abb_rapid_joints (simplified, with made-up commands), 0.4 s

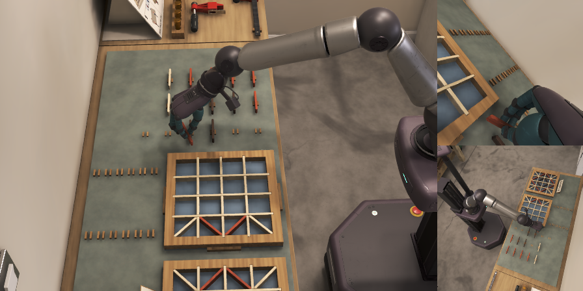R joints 5 40 -2 70 27 35 -43, 728 -24 72, 6 -3 -100, 95 30 5, 1, tips 14 40 124, 24 55 126, 7 56 125, -10 41 57, -21 40 52. Torso joints 570. Base. Camera 658 1020 1254, -1 -64 -77, -100 3 -2
MoveAbsJ [5.5,39.9,-2.4,70.0,26.8,34.9,-42.6], v10, fine, tool0;
g_MoveTo 0.7;
Set_thumb [14.4,40.1,124.5];
Set_index [24.4,55.1,125.7];
Set_middle [7.2,56.4,125.4];
Set_ring [-9.5,41.2,57.1];
Set_little [-21.5,40.2,52.1];
Set_torso [570.2];
Set_base [0.0,0.0,0.0];

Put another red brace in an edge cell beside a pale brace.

MoveAbsJ [-2.0,41.7,1.0,67.0,25.2,36.2,-47.1], v300, fine, tool0;
g_MoveTo 0.5;
Set_thumb [16.7,58.5,117.0];
Set_index [21.8,45.8,122.0];
Set_middle [5.8,47.6,121.0];
Set_ring [-10.1,43.7,55.5];
Set_little [-21.5,41.5,50.9];
Set_base [0.1,0.1,0.0];
